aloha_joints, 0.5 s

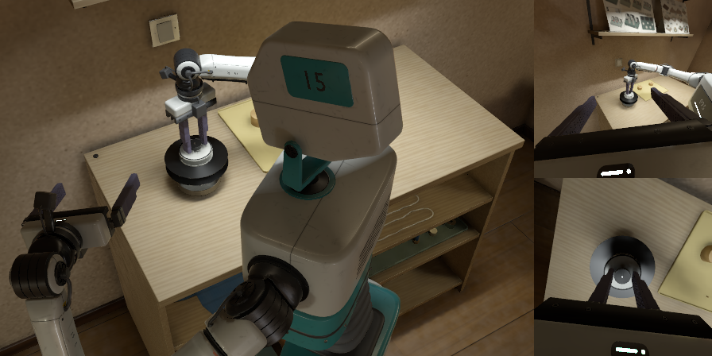R joints 76 48 -66 87 -101 102 59, 516 -302 963, 1 0 -100, -38 -92 0, 43. L joints 52 56 7 116 -61 85 2, 389 196 1315, 35 -89 -30, -89 -42 18, 128. Torso joints 385. Base. Camera -222 757 2114, 31 -63 -71, -90 -44 -1
[0.912, 0.971, 0.116, 2.016, -1.071, 1.480, 0.034, 1.00, 1.318, 0.841, -1.158, 1.527, -1.756, 1.775, 1.023, 0.33, 0.385, 0.000, 0.000, 0.000]

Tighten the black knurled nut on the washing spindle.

[0.908, 0.971, 0.119, 2.018, -1.071, 1.480, 0.033, 1.00, 1.355, 0.848, -1.215, 1.523, -1.726, 1.746, -0.109, 0.33, 0.386, 0.000, 0.000, 0.000]
